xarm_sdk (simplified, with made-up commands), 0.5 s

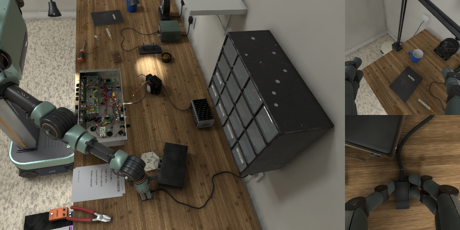R 604 -667 20, 23 -10 -97, -1 -99 10, 21, tips 0 -20 146, 12 18 147, -12 18 147. L 428 605 453, 51 52 -69, 74 -68 3, 126, tips 0 75 145, 12 -74 147, -12 -74 147. Camera 536 -969 1056, 20 54 -82, 97 -21 11
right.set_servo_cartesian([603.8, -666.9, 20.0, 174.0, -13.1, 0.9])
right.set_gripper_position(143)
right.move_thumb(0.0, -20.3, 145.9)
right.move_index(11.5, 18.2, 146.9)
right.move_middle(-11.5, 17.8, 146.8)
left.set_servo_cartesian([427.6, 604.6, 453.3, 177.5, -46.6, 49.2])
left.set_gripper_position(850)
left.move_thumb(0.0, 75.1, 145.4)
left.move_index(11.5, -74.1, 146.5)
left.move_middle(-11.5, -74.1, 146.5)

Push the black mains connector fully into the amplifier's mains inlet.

right.set_servo_cartesian([603.1, -668.4, 17.3, 173.8, -12.9, 0.8])
right.set_gripper_position(0)
right.move_thumb(0.0, 18.5, 122.3)
right.move_index(11.5, -12.2, 131.7)
right.move_middle(-11.5, -12.6, 131.6)
left.set_servo_cartesian([428.4, 603.6, 453.6, 177.5, -46.7, 49.2])
